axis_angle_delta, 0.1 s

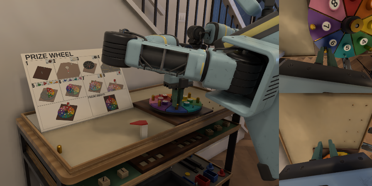R 520 -140 140, 0 0 -100, -97 -26 0, 21. L 361 149 81, 0 0 -100, -26 -97 0, 12. Base. Camera -234 851 408, 73 -61 -30, -64 -77 2

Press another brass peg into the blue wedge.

right position: 0.0 0.0 0.0; rotation: -0.05 0.97 0.23 0.1
left position: 0.0 0.0 0.1; gripper: 1.0
base: 0.0 0.0 0.0
